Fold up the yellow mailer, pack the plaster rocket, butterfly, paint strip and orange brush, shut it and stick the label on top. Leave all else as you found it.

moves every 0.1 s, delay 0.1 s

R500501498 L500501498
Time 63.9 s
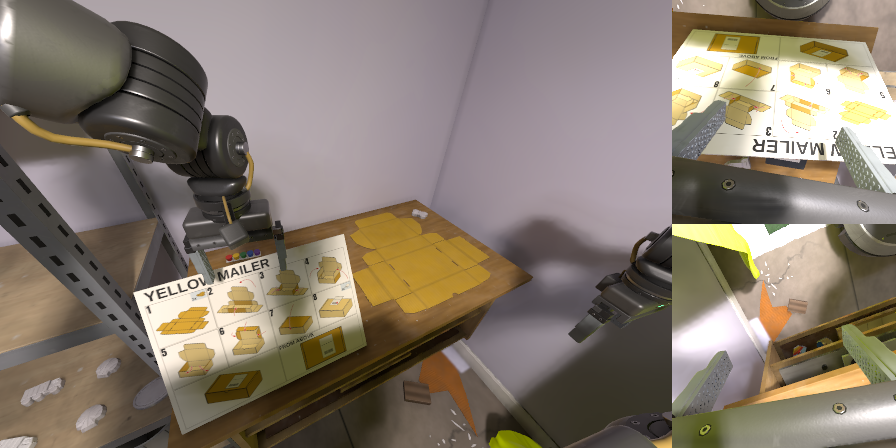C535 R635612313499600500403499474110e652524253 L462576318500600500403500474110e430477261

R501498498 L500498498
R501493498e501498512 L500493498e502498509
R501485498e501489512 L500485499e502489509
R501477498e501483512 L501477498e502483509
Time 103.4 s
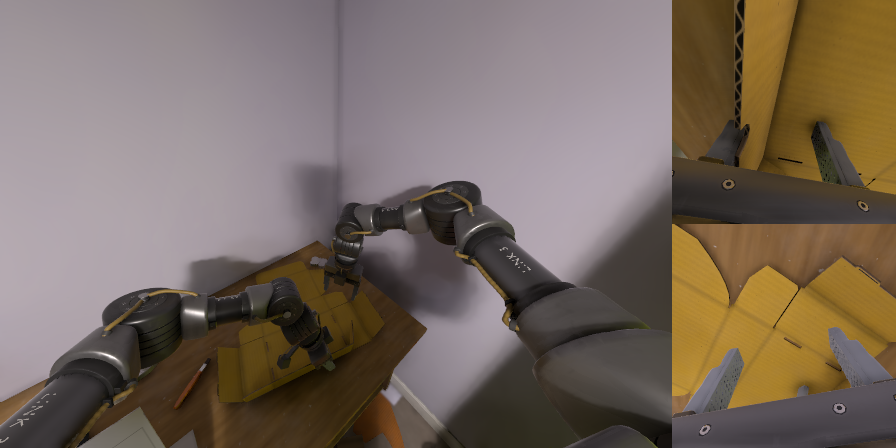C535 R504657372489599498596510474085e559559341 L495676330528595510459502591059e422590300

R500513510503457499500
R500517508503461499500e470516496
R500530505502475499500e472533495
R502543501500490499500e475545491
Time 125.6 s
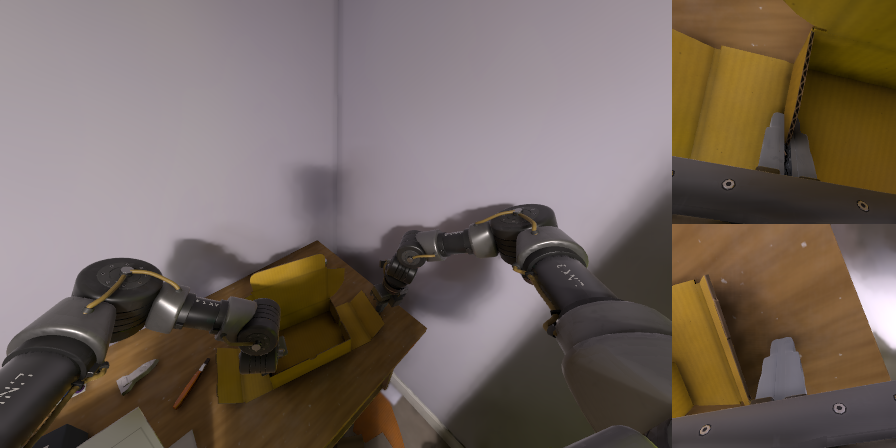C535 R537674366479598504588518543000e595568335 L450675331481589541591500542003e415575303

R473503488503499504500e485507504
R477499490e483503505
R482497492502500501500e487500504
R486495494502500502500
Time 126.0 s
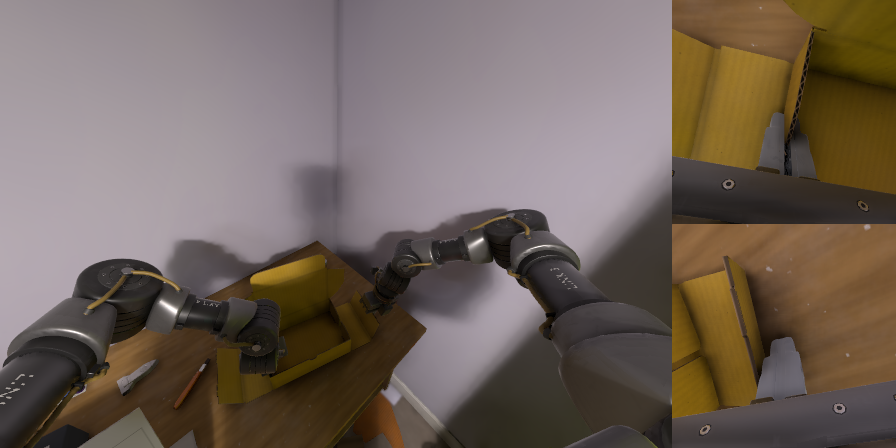C535 R527675361474596507587521545000e594571335 L450676331481589541591500542003e415576303

R490491495502500503500
R491486496501499504500
R489483496500499506515
R485479496500498509500
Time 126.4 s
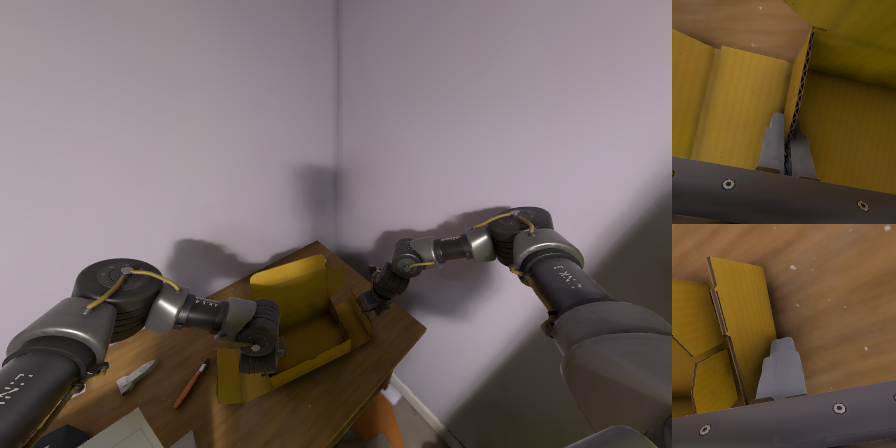C535 R523670359470595509586523546000e594570335 L450676330481589541591500542003e415575303

R481477497501497511536
R474479498501496514500
R470483499501496515513
R469490498502497513500
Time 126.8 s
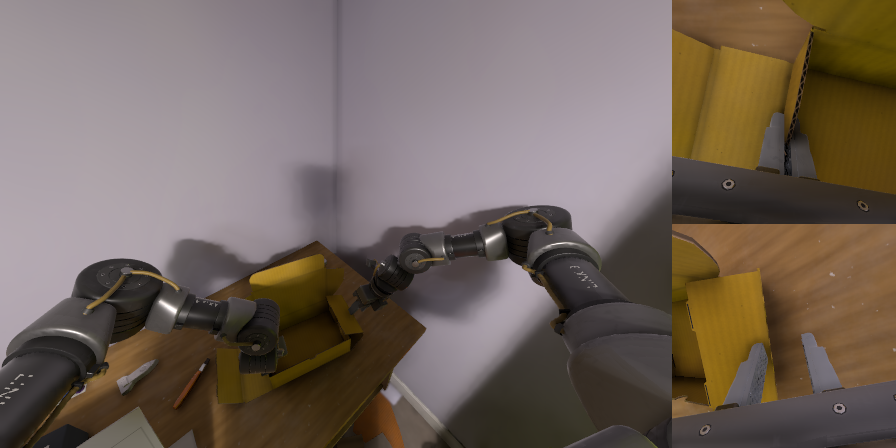C535 R515660358455589509579536549038e599568334 L450676331481589541591500542003e415576303

R469495495502498511500
R471502492502499507500e483512505
R474507491502500503507e478510507
R480511492503501499500
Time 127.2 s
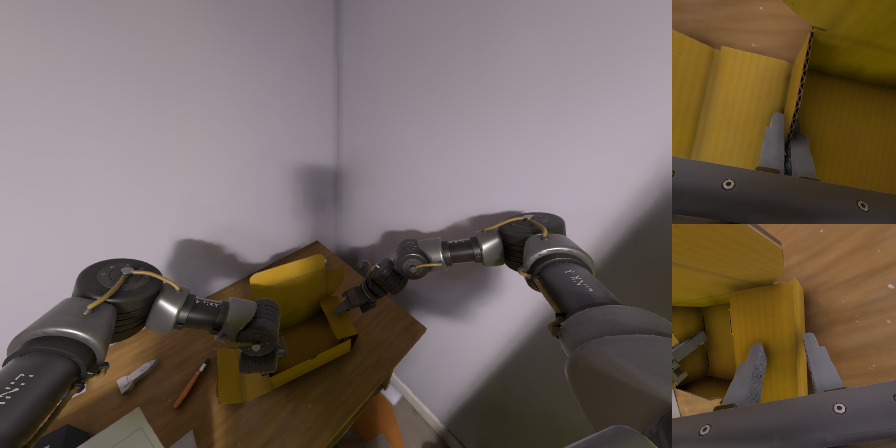C535 R504658356444582510573544553044e599572333 L450676331481589541591500542003e415576303

R487513493505502497505
R492515494506503495500
R494516496507504493496
R495518500509506490500
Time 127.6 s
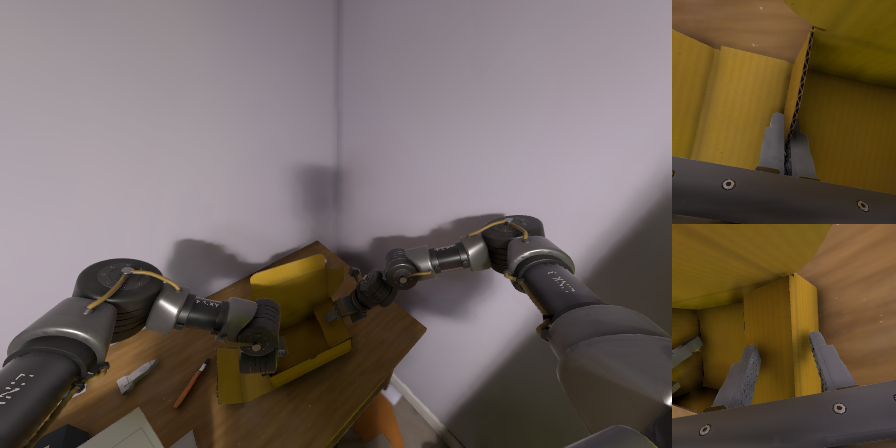C535 R498663352449584519577535553047e590575336 L450676331481589541591500542003e415575303

R498519505512508486473
R502517508515511483500
R503514508516512482500
R500510506511509488500
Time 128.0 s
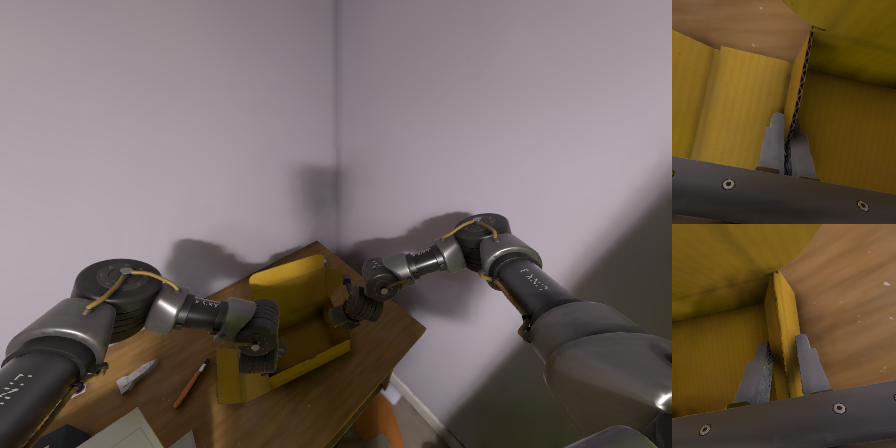C535 R499667355469587539588510547023e579576338 L450676331481589541591500542003e414576303

hold
hold
R501506503
hold
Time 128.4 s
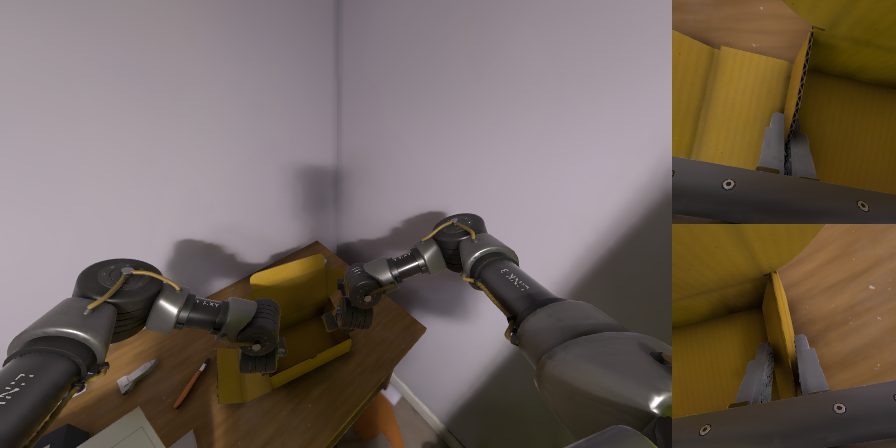C535 R500668355478586547591501542022e568577340 L450676331481589541591500542003e415576303

hold
hold
R502504503500500500490
R503503504500500499490
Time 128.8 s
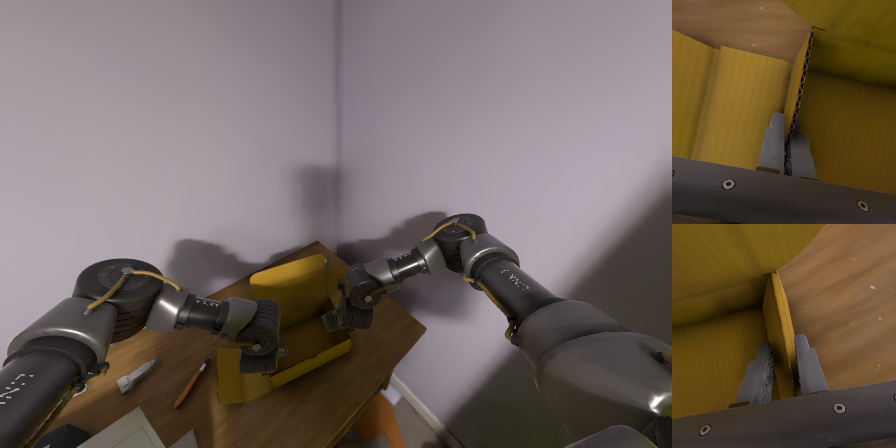C535 R500669356477586547591501543022e569577340 L450676331481589541591500542003e415576303

R505503504500501499490
R504502504500501500491
R504501504500501500491
R504501504500500499491
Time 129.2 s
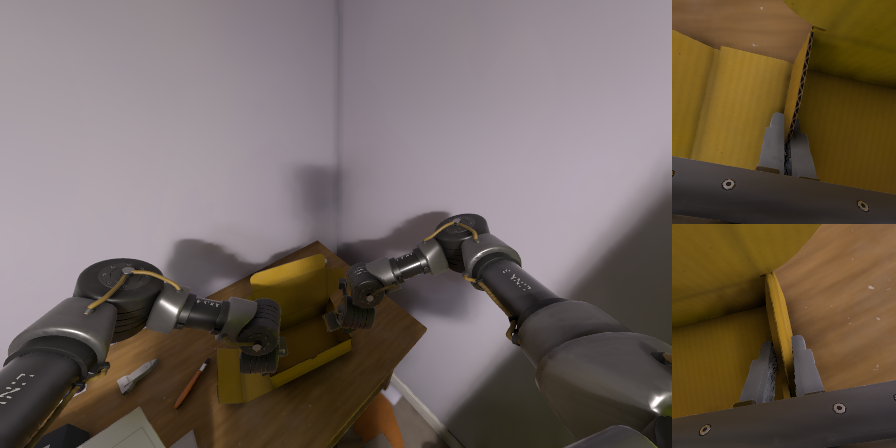C535 R501669356477586546591501542016e570577339 L451676331481589541591500542003e416575303

R503501504500500499492
R503501503500500499493
R503501503500501499493
R503501503500501499493
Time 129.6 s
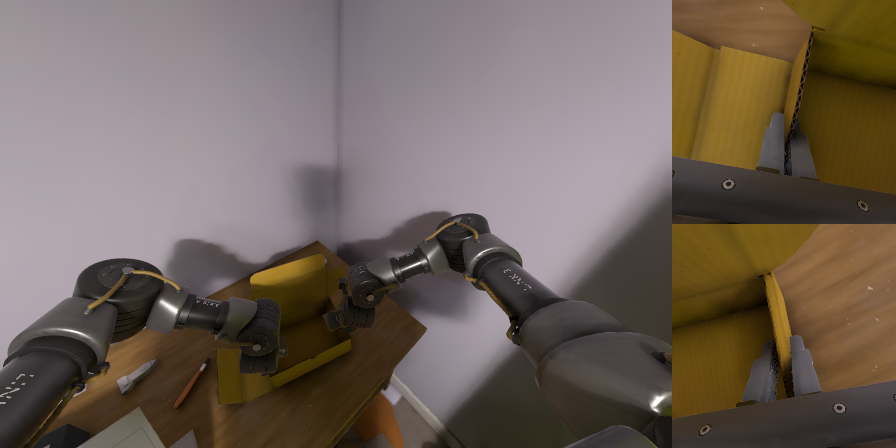C535 R501669356477586546590501543014e571576339 L451676331481589541591500542003e416575303

hold
hold
hold
hold
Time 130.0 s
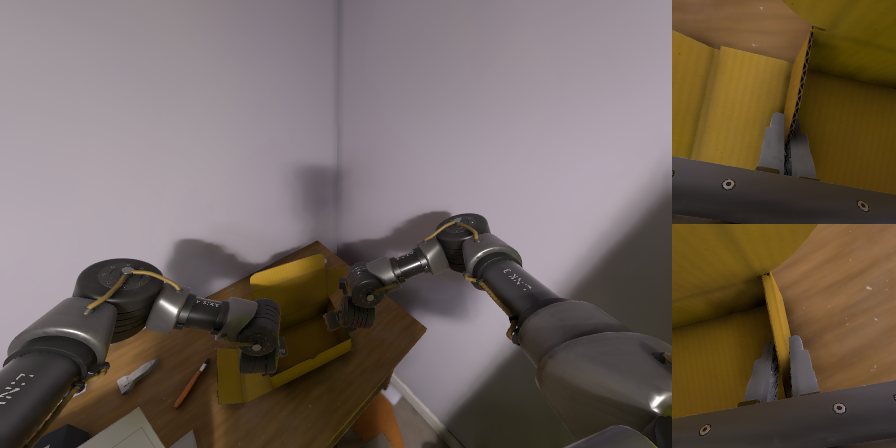C535 R501669356478586546591501542012e570576339 L450676331481589541591500542003e415575303

hold
hold
hold
hold
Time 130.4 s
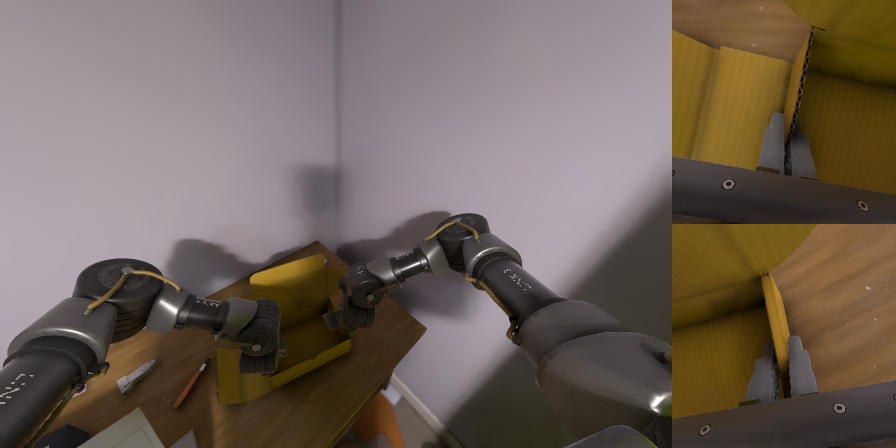C535 R501669356478586546591501542011e570576339 L450676331481589541591500542003e415575303

hold
R501501502501500500506
R501502502
R501506502
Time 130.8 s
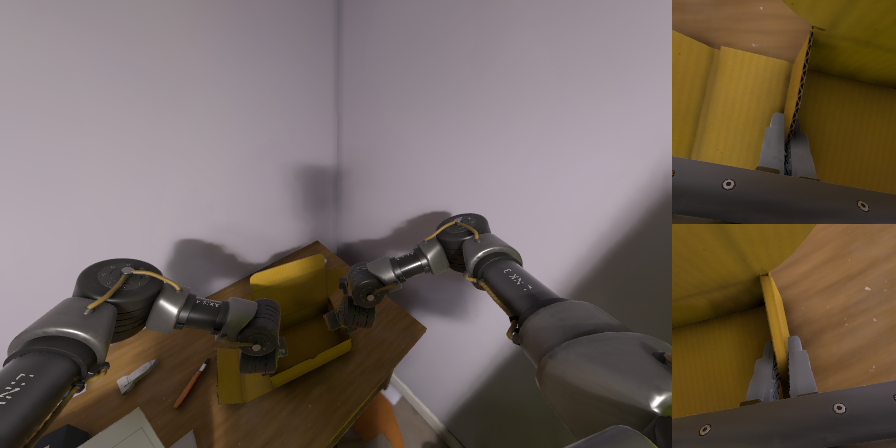C535 R501669356477586546590501543010e570576339 L450676331481589541591500542003e415575303

R501511502
R501516502
R501521502499501499500e494511498
R501521501e493510498
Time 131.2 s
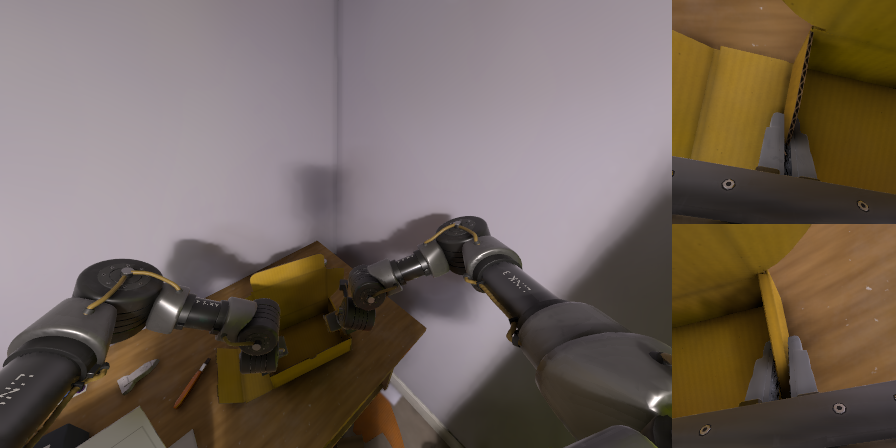C535 R501670357477585548591500542010e571578339 L450676331481589541591500542003e415576303

R501520501
R501519501
R501520501
hold
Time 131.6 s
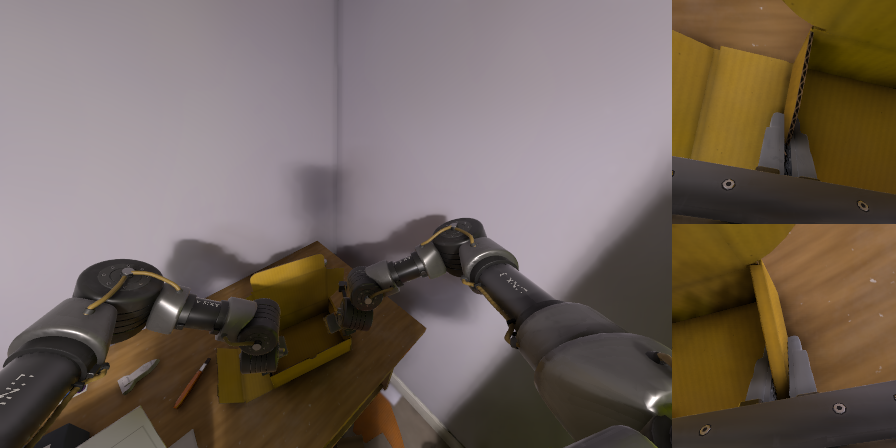C535 R501674357479587545591500541010e569579340 L450676332481589541591500542003e415576304

R500516502
hold
hold
R500515502503499502509 L500510499500500500509
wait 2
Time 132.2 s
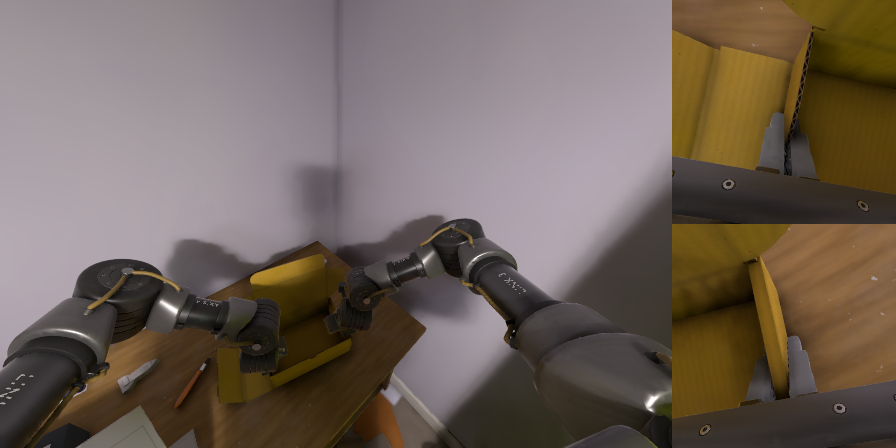C535 R501674357480587544591500542010e569580340 L450676332481589541591500542003e415576304

hold
hold
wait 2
R499516503
R499518503
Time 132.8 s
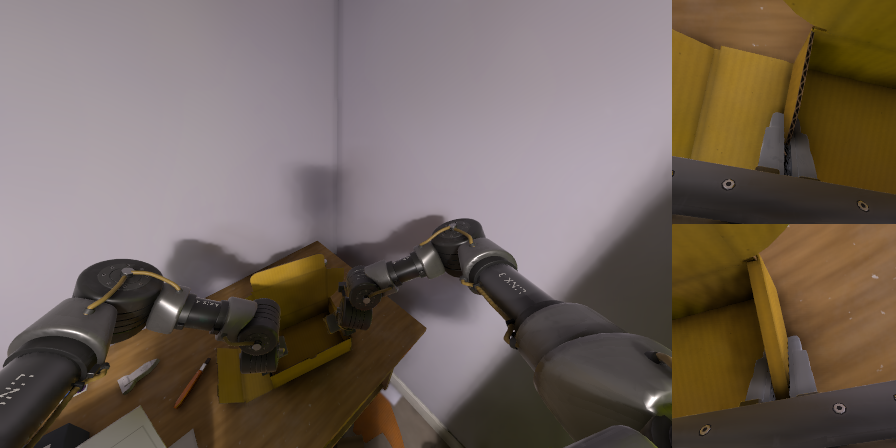C535 R502674357480588543591500542010e569579340 L450676331481589541590500543003e415576304

R499518503
hold
hold
R499518504506499503518 L500510499500501500490
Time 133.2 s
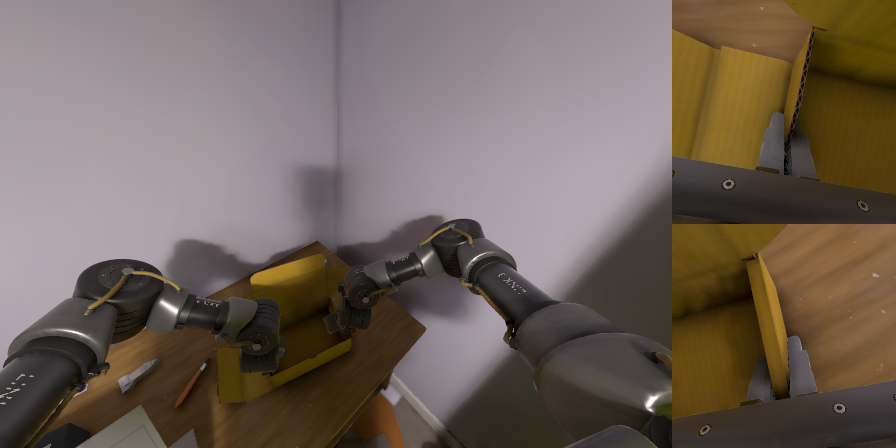C535 R502675357481589542591500542010e569580340 L450676332481589541590500543003e415576304

hold
hold
hold
hold
hold
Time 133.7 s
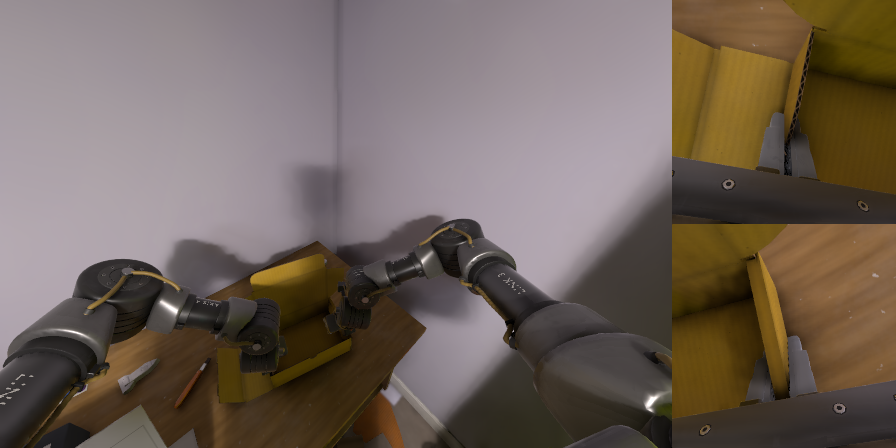C535 R502675357481589542591500542010e568580340 L450676332481589541590500543003e415576304

hold
hold
R499517504
hold
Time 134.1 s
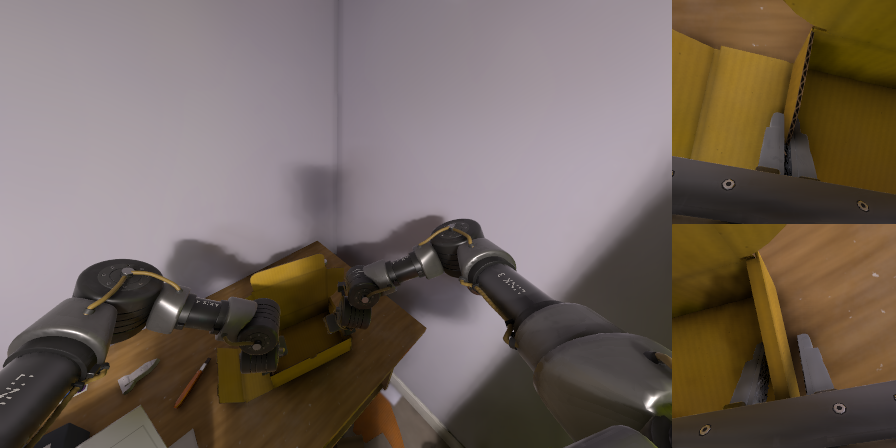C535 R502675357481589542591500542028e568580340 L450676332481589541590500543003e415576304

R499510504
R499499504
R499485502505499503500
R500472499501500501500
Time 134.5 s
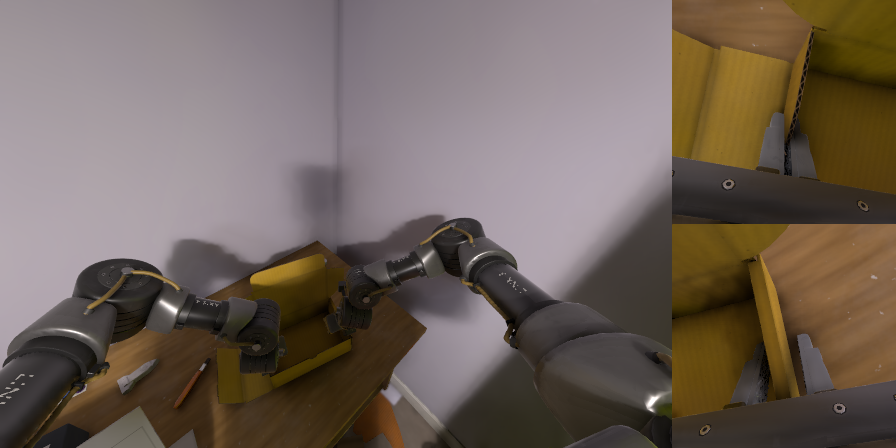C535 R502673356480588543591500542028e569579339 L450676331481589541591500542003e415575303

R502463493496500499500e498470505
R502460490492500497500
R495465483488499496500
R481474474482498497500
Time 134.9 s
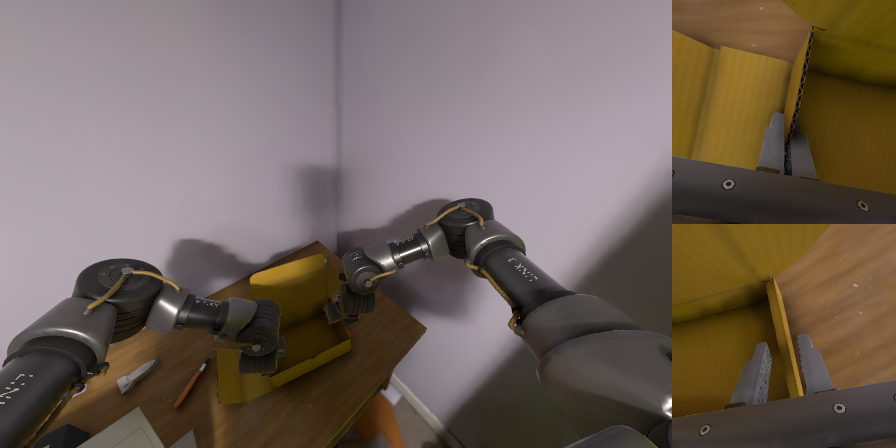C535 R502658353482591537591501542028e569568341 L450676331481589541591500542003e415576303

R468494469481498499472
R462518471484498500500
R469540478489499500500
R484552489
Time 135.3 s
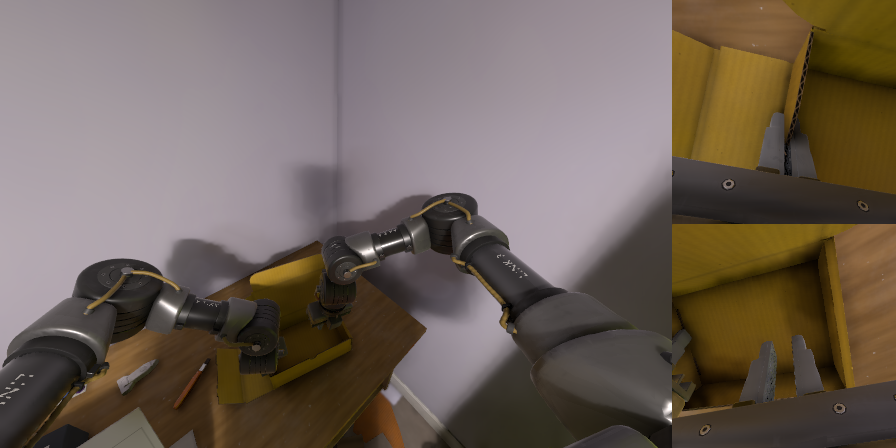C535 R490659342482597515589509544010e560565341 L450676331481589541591500542003e415576303

R495549496e490533494
R501536500
R501521501
R500517500
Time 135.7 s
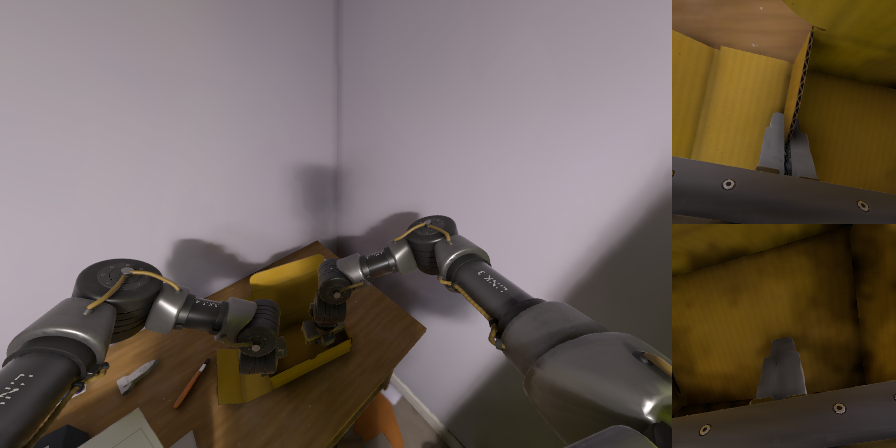C535 R487675340482598513589511543000e554577339 L450676330481589541591500542003e415576303

R500513500
R500511500
hold
hold
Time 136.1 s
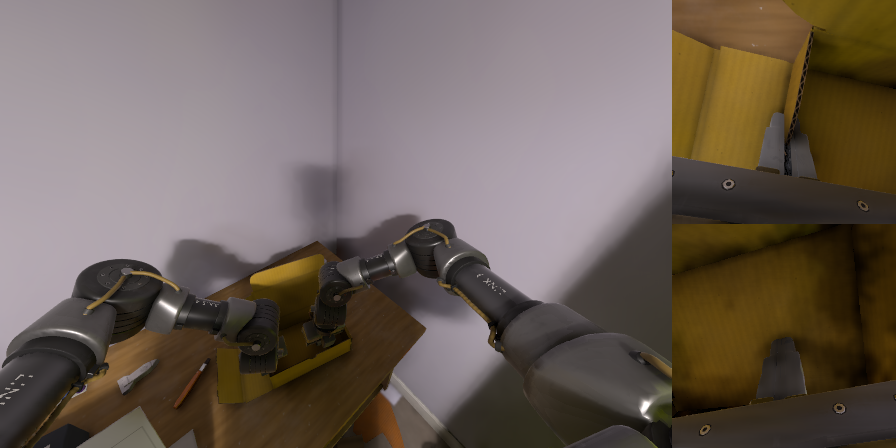C535 R487677341482597513589510544000e554579339 L450676331481589541591500542003e415576303

L501506499500500500527
L501500499500500500539
L500492498
L498481499501500500524
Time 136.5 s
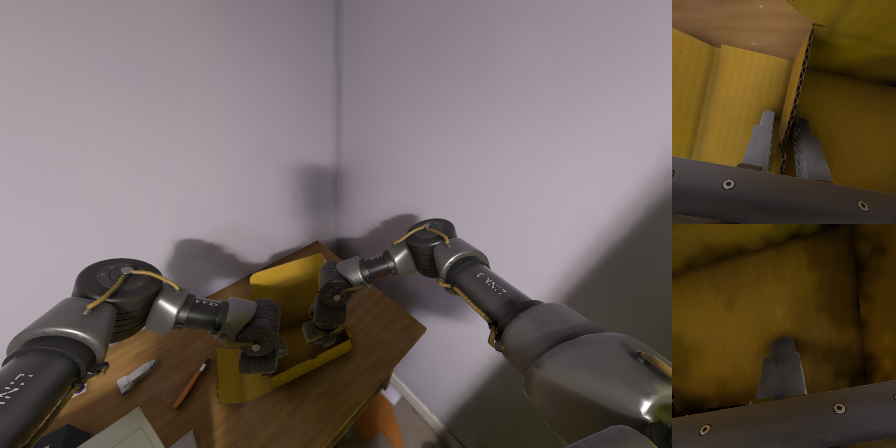C535 R488676340482598513589510544000e554579339 L450675330481590540591500542028e415575303

L499472496497501498500e488474501
L500469494493501495500
L501467492490501492500
L498468489487501489483
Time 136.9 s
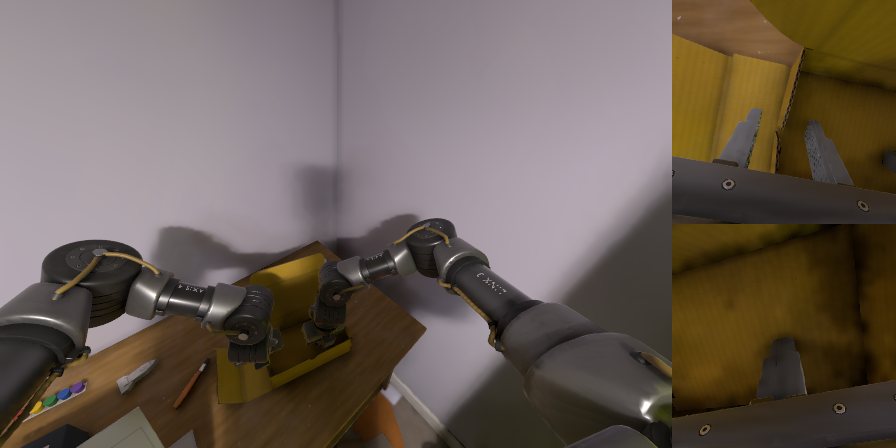C535 R487676340482598513589510544000e554579339 L450663328486592536591498541045e411566303

L482480483485501486500
L463495478484501485469
L450504475487501487500
R500511500 L447505475491501492486e442501460
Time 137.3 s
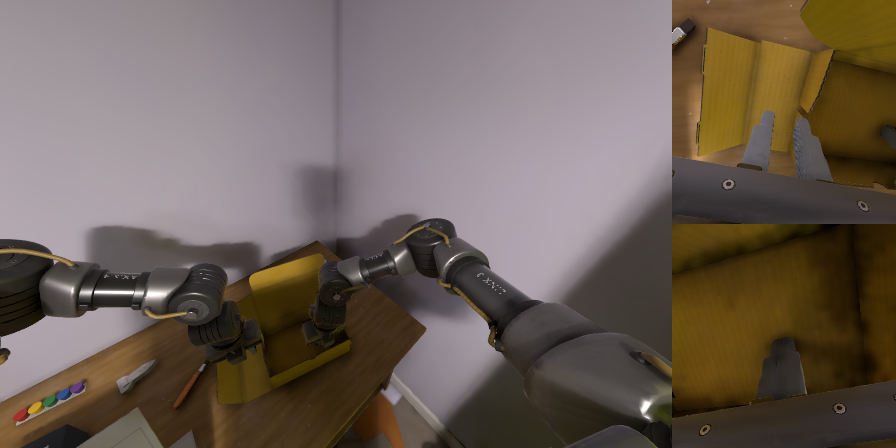C535 R487676340482598513589511544000e554579338 L441656321503598517591490541014e390559295

L447505475e453499462
L451506477500500502495e463500467
L461519482e475510475
L475532488501500502500e488521486
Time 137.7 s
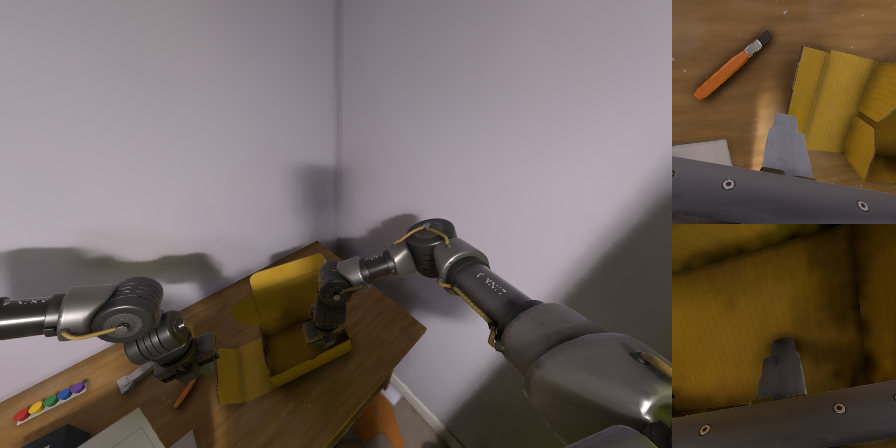C535 R487676340482598513589510544000e554579339 L420658311507599513591488541000e369559278

L489540496501500499500
L499539500501500498500
L502525502501500498500
hold
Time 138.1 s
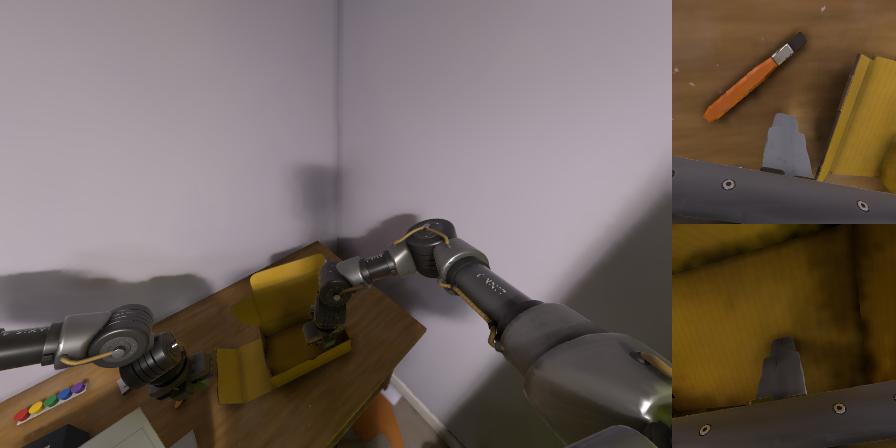C535 R488677340483598513589510544000e554579338 L416673309508599514590486540000e366570273

hold
hold
L500502501
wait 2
L500503502
hold
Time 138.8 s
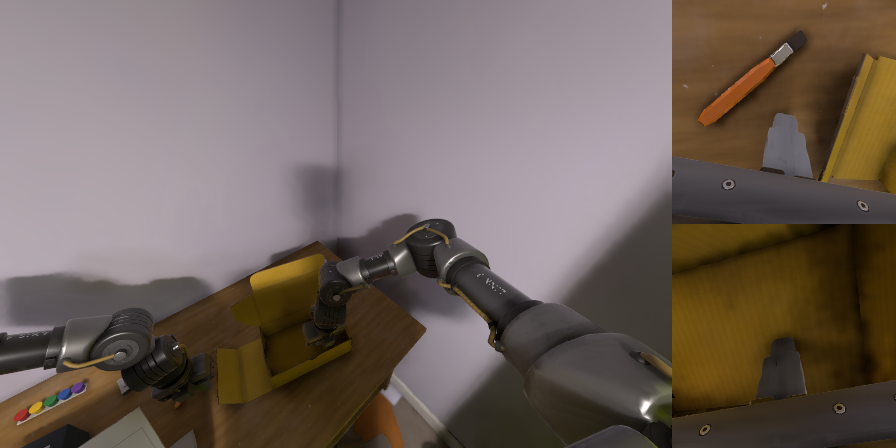C535 R488677340483598513589510544000e554579339 L416673310509598515590486540000e365570273

hold
hold
L511506505504500498500
L522509510507500496500
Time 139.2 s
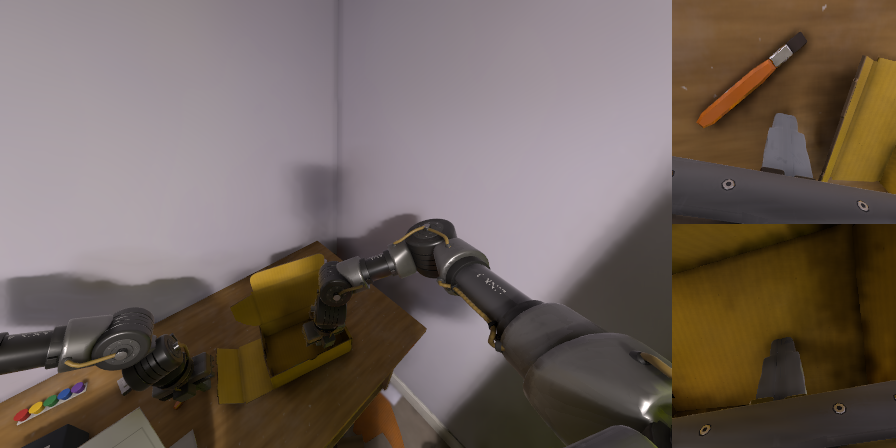C535 R488677340483598513589510544000e554579339 L416674310509598515590486540000e365571273

L528508512507500497500
L527503513505500499500
L523499511503500501500
L518497509502500501500e516499517
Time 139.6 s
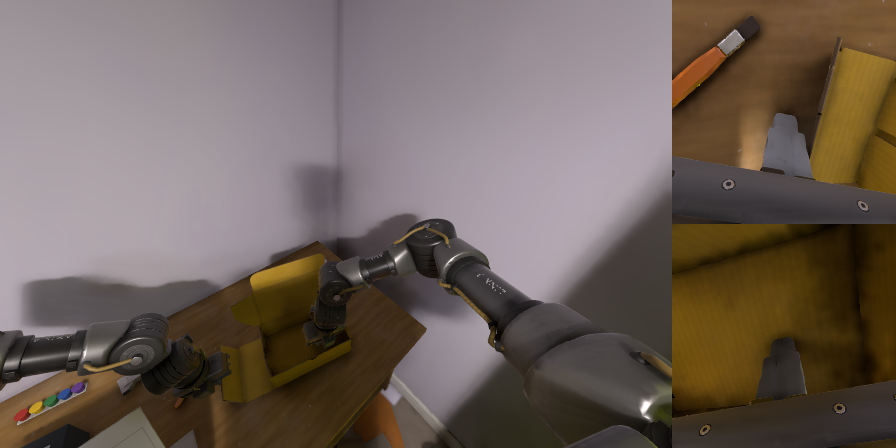C535 R488677340483598513589510544000e554579339 L427676315512596524590479539000e369575275

L513494507503500500500e510497511
L510491506503501499500e505496506
L509487505504501498500e501495502
L509483505504501497515e499493500
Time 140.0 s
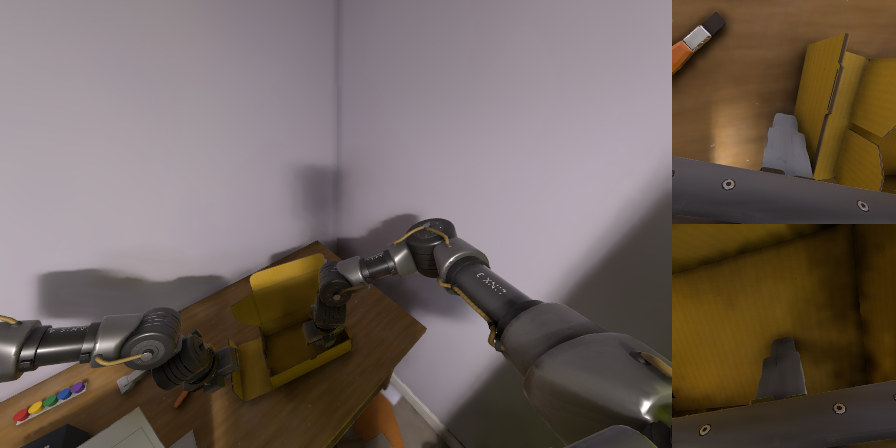C535 R488676340483598513589510544000e554579339 L432672317512595528590478537000e372574279

L511479509507502496500e496493497
L514477513509503494536e493494494
L517479518511503492500
L520482521512503491538
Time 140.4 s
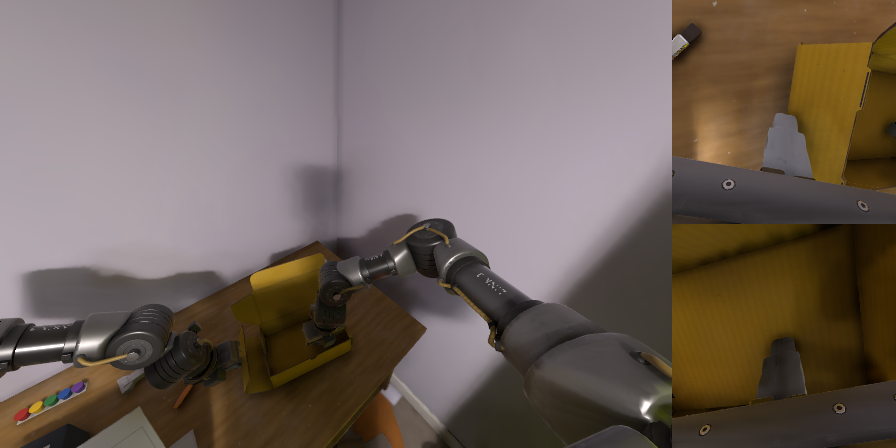C535 R488676341483598513589510543000e554579339 L436663320519591537589469532000e370571278

L522489522512503493500
L524495522510503495522
L525501519506502497500
L524507516503500500505
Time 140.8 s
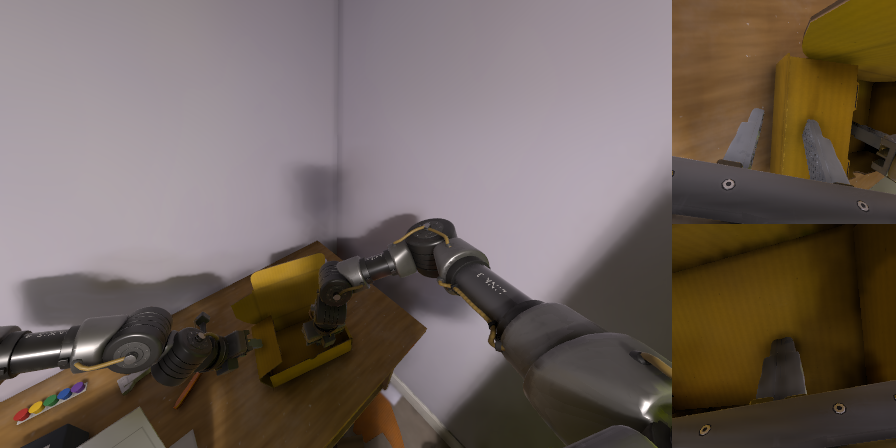C535 R488676340483598513589510543000e554579339 L445658328529583548587457523041e369574276

L520511511502499503500
L514514506501498506504
L510515503500497508500
L507517503499495510496
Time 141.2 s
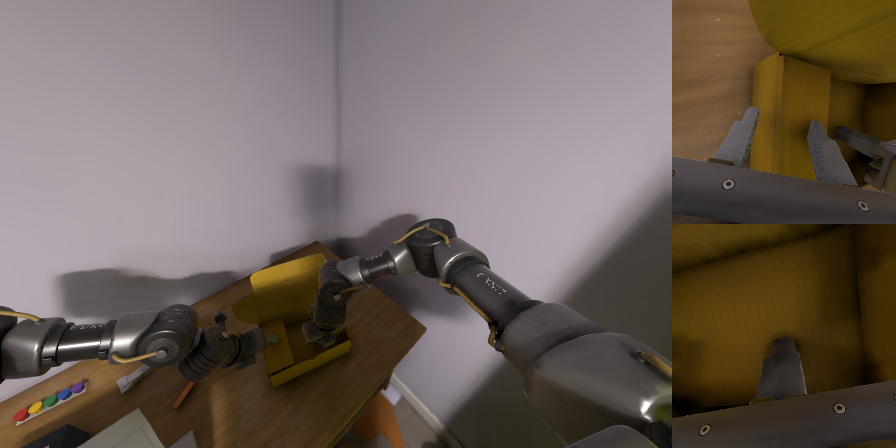C535 R488676340482598513589510543000e554579339 L452661332524583551589460523050e377577282

L503518504498494514500e543499530
L498518504497492518470
L492515503496488524500
L491513502496486525500e578499533
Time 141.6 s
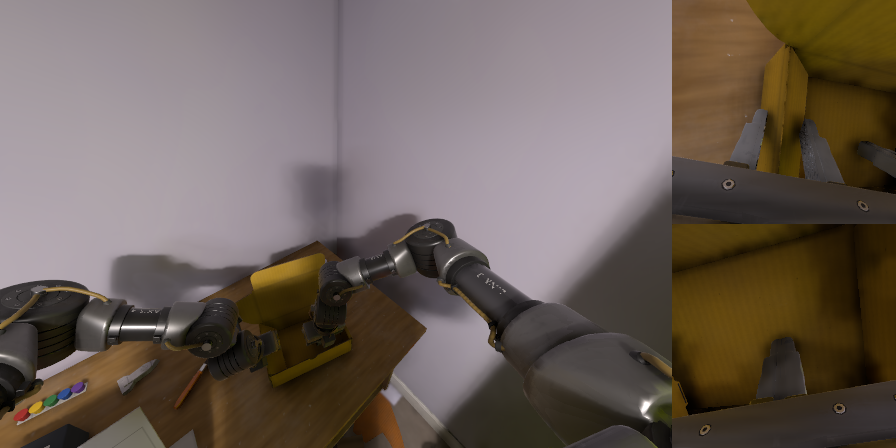C535 R488676341483598513589510544000e554579339 L452667333501587550593480532027e393577294

L494509502498490518500e556498521
L495507502e521501506
hold
hold
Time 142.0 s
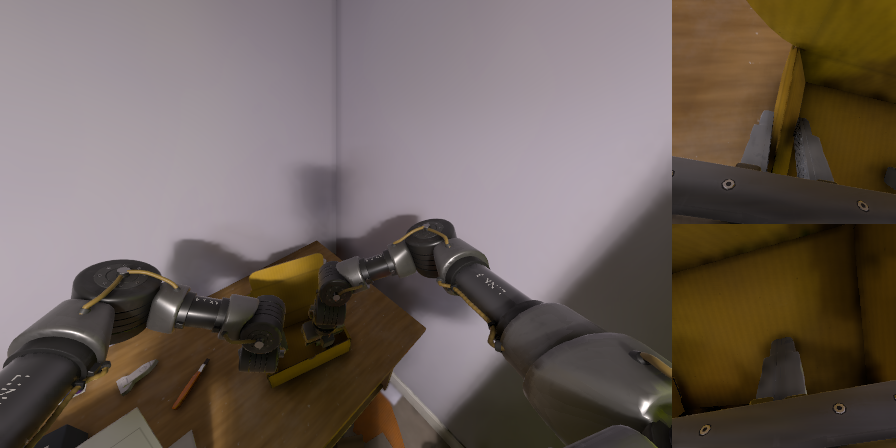C535 R487676340482597513589511544000e553579338 L450668333478586547590500543022e414576303

hold
hold
hold
hold
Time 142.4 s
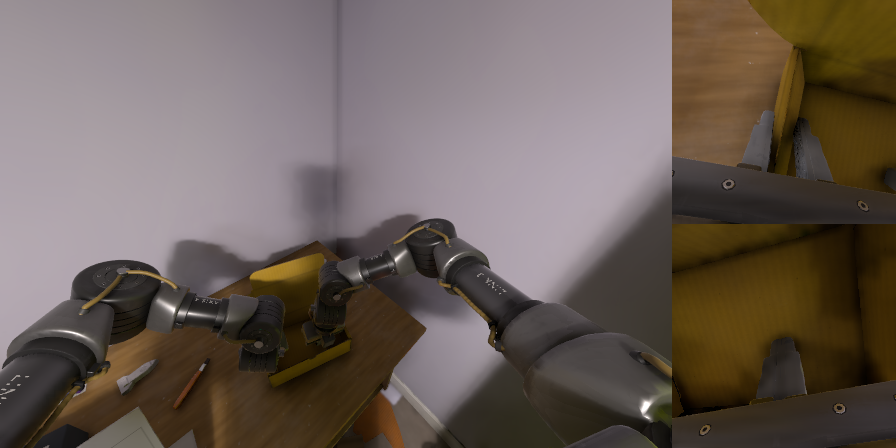C535 R487676340482597513589511544000e554579339 L450669333479586547590499543021e415576303

L496503500499500501490
L494502499499500501490e497495500
L493502499500499501490e498490502
L493501498500499501491e498490502
L493500498499500501491
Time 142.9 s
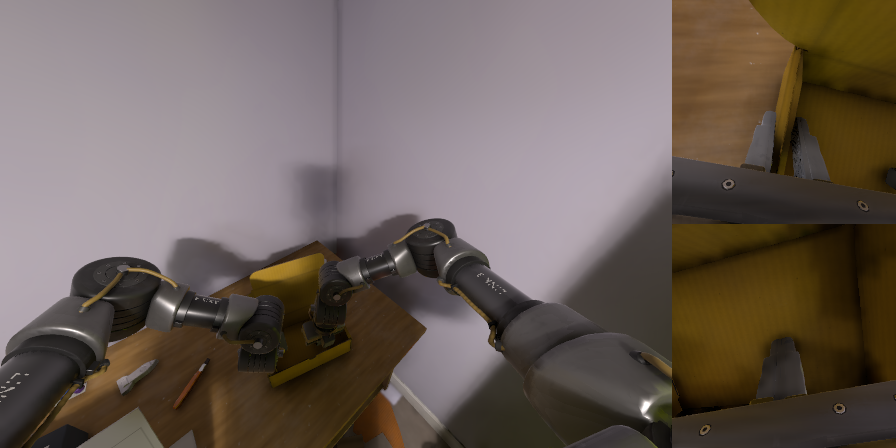C535 R487676340482597513589511544000e554579338 L450669332479586547590499543017e415574303

L494500499499500501492
L495500499499499501493
L496500499500499501493
L497500499500500501493
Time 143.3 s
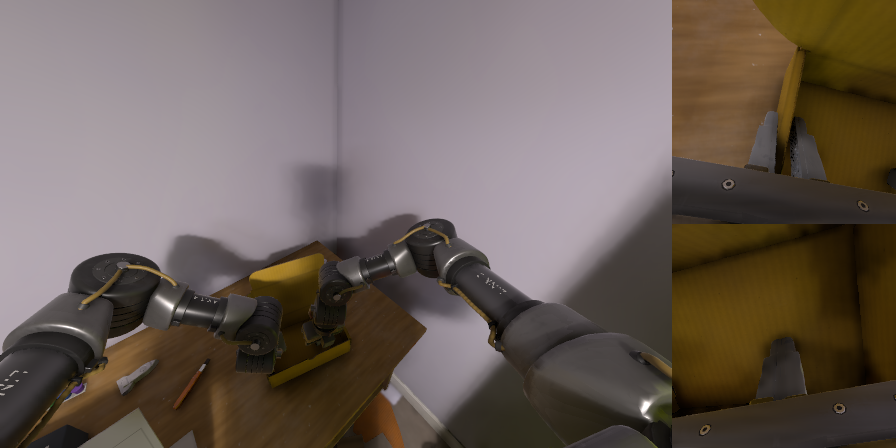C535 R487676340482597513589511544000e554579338 L450669332479586547590499543014e415573303

hold
hold
hold
hold
